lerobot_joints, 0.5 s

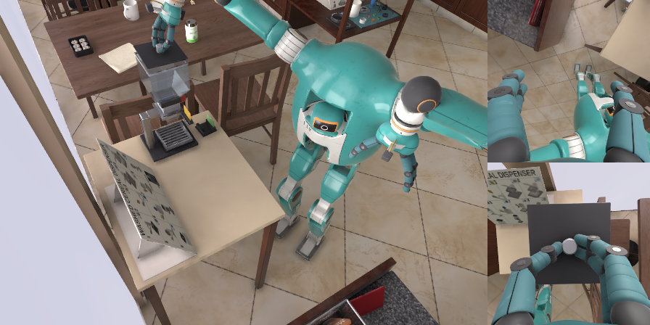R joints 133 110 -88 97 -83 99 -58, 408 -515 464, 40 -13 -91, -32 -95 0, 15, tips 0 -17 145, 12 16 146, -12 15 147. L joints 130 81 -77 94 -58 115 -38, 392 283 482, 0 0 -100, 6 -100 0, 126, tips 0 75 145, 12 -74 147, -12 -74 147. Torso joints 471. Base. Camera 1039 362 1167, -49 -39 -78, -66 75 4
{"right_j1.pos": 132.9, "right_j2.pos": 110.2, "right_j3.pos": -87.7, "right_j4.pos": 97.3, "right_j5.pos": -82.7, "right_j6.pos": 99.3, "right_j7.pos": -57.5, "right_grip.pos": 12, "right_thumb_x.pos": 0.0, "right_thumb_y.pos": -16.7, "right_thumb_z.pos": 145.2, "right_index_x.pos": 11.5, "right_index_y.pos": 16.1, "right_index_z.pos": 146.2, "right_middle_x.pos": -11.5, "right_middle_y.pos": 15.2, "right_middle_z.pos": 146.9, "left_j1.pos": 130.0, "left_j2.pos": 80.7, "left_j3.pos": -77.3, "left_j4.pos": 93.6, "left_j5.pos": -57.6, "left_j6.pos": 115.0, "left_j7.pos": -38.2, "left_grip.pos": 100, "left_thumb_x.pos": 0.0, "left_thumb_y.pos": 75.1, "left_thumb_z.pos": 145.4, "left_index_x.pos": 11.5, "left_index_y.pos": -74.1, "left_index_z.pos": 146.5, "left_middle_x.pos": -11.5, "left_middle_y.pos": -74.1, "left_middle_z.pos": 146.5, "t1.pos": 470.6, "forward.pos": 0.0, "left.pos": 0.0, "turn_left.pos": 0.0}

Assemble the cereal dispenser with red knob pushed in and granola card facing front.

{"right_j1.pos": 131.9, "right_j2.pos": 109.8, "right_j3.pos": -88.1, "right_j4.pos": 96.5, "right_j5.pos": -82.2, "right_j6.pos": 99.7, "right_j7.pos": -59.3, "right_grip.pos": 0, "right_thumb_x.pos": 0.0, "right_thumb_y.pos": -4.2, "right_thumb_z.pos": 140.3, "right_index_x.pos": 11.5, "right_index_y.pos": 7.1, "right_index_z.pos": 143.2, "right_middle_x.pos": -11.5, "right_middle_y.pos": 4.3, "right_middle_z.pos": 143.0, "left_j1.pos": 129.9, "left_j2.pos": 80.7, "left_j3.pos": -77.3, "left_j4.pos": 93.6, "left_j5.pos": -57.6, "left_j6.pos": 115.0, "left_j7.pos": -38.2, "left_grip.pos": 100, "left_thumb_x.pos": 0.0, "left_thumb_y.pos": 75.1, "left_thumb_z.pos": 145.4, "left_index_x.pos": 11.5, "left_index_y.pos": -74.1, "left_index_z.pos": 146.5, "left_middle_x.pos": -11.5, "left_middle_y.pos": -74.1, "left_middle_z.pos": 146.5, "t1.pos": 470.6, "forward.pos": 0.0, "left.pos": 0.1, "turn_left.pos": 0.0}
